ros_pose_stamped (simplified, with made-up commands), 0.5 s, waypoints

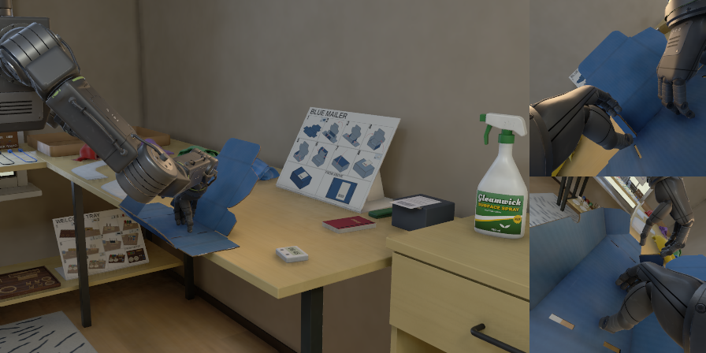R 459 -43 14, 1 0 -100, 11 99 1, 60, tips 13 3 104, 17 75 105, 3 75 105, -10 76 102, -24 77 91. L 483 82 80, 34 -9 -93, -91 19 -36, 40, tips 13 -13 105, 18 -66 105, 4 -66 105, -10 -66 102, -23 -68 92. Base. Camera -226 -1433 478, 55 81 -21, 83 -56 0
right_pose: {position: {x: 0.4592, y: -0.0426, z: 0.0141}, orientation: {x: 0.056, y: 0.998, z: 0.003, w: 0.005}}
right_gripper: {position: 0.0595}
right_thumb: {thumb_x: 0.0127, thumb_y: 0.0027, thumb_z: 0.1040}
right_index: {index_x: 0.0172, index_y: 0.0749, index_z: 0.1050}
right_middle: {middle_x: 0.0032, middle_y: 0.0747, middle_z: 0.1046}
right_ring: {ring_x: -0.0101, ring_y: 0.0762, ring_z: 0.1021}
right_little: {little_x: -0.0237, little_y: 0.0773, little_z: 0.0909}
left_pose: {position: {x: 0.4827, y: 0.0823, z: 0.0798}, orientation: {x: -0.618, y: 0.765, z: -0.144, w: 0.109}}
left_gripper: {position: 0.0402}
left_thumb: {thumb_x: 0.0126, thumb_y: -0.0129, thumb_z: 0.1046}
left_index: {index_x: 0.0177, index_y: -0.0657, index_z: 0.1052}
left_middle: {middle_x: 0.0036, middle_y: -0.0657, middle_z: 0.1052}
left_ring: {ring_x: -0.0104, ring_y: -0.0663, ring_z: 0.1022}
left_little: {little_x: -0.0233, little_y: -0.0676, little_z: 0.0915}
base: {forward: 0.0000, left: 0.0000, turn_left: 0.000}

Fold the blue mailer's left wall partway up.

right_pose: {position: {x: 0.4572, y: -0.0434, z: 0.0064}, orientation: {x: 0.055, y: 0.998, z: -0.004, w: 0.002}}
right_gripper: {position: 0.0587}
right_thumb: {thumb_x: 0.0127, thumb_y: 0.0043, thumb_z: 0.1043}
right_index: {index_x: 0.0179, index_y: 0.0745, index_z: 0.1058}
right_middle: {middle_x: 0.0032, middle_y: 0.0755, middle_z: 0.1046}
right_ring: {ring_x: -0.0101, ring_y: 0.0760, ring_z: 0.1021}
right_little: {little_x: -0.0236, little_y: 0.0774, little_z: 0.0912}
left_pose: {position: {x: 0.4149, y: 0.1752, z: 0.1033}, orientation: {x: -0.516, y: 0.823, z: -0.204, w: 0.125}}
left_thumb: {thumb_x: 0.0131, thumb_y: -0.0126, thumb_z: 0.1046}
left_index: {index_x: 0.0177, index_y: -0.0652, index_z: 0.1052}
left_ring: {ring_x: -0.0104, ring_y: -0.0662, ring_z: 0.1022}
left_little: {little_x: -0.0228, little_y: -0.0673, little_z: 0.0917}
base: {forward: 0.0002, left: -0.0001, turn_left: 0.000}
